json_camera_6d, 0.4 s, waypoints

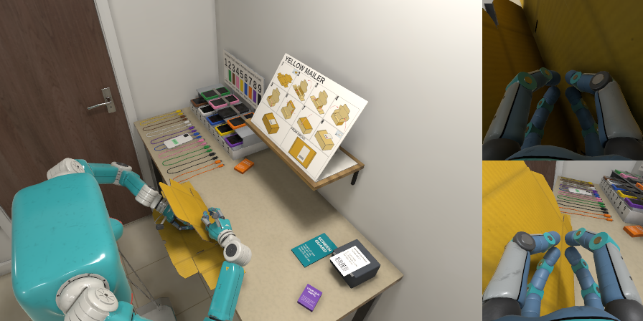R -117 196 1164, -50 -46 74, 75 20 63, 12, tips 0 -13 123, 13 0 123, 0 13 123, -13 0 123. L -193 255 1281, 83 55 12, -55 84 -2, 13, tips 0 13 124, 12 0 123, 0 -13 123, -14 0 123. Base. Camera 1900, 0 -76 -65
{"right": {"position": [-0.117, 0.196, 1.164], "rotation": [0.434, -0.867, -0.245, 0.751, 0.198, 0.629], "gripper": 0.012, "thumb": [0.000, -0.013, 0.123], "index": [0.013, 0.000, 0.123], "middle": [0.000, 0.013, 0.123], "ring": [-0.013, 0.000, 0.123]}, "left": {"position": [-0.193, 0.255, 1.281], "rotation": [0.112, 0.046, -0.993, -0.547, 0.837, -0.023], "gripper": 0.013, "thumb": [0.000, 0.013, 0.124], "index": [0.012, 0.000, 0.123], "middle": [0.000, -0.013, 0.123], "ring": [-0.014, 0.000, 0.123]}, "base": [0.000, 0.000, 0.000]}

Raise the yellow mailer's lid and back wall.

{"right": {"position": [-0.082, 0.174, 1.174], "rotation": [0.591, -0.800, -0.101, 0.638, 0.387, 0.666], "gripper": 0.013, "thumb": [0.000, -0.014, 0.123], "index": [0.013, 0.000, 0.123], "middle": [0.000, 0.013, 0.123], "ring": [-0.013, 0.000, 0.124]}, "left": {"position": [-0.191, 0.261, 1.293], "rotation": [0.127, 0.043, -0.991, -0.555, 0.831, -0.035], "gripper": 0.013, "thumb": [0.000, 0.014, 0.123], "index": [0.013, 0.000, 0.123], "middle": [0.000, -0.013, 0.124], "ring": [-0.048, 0.000, 0.128]}, "base": [0.000, 0.000, 0.000]}
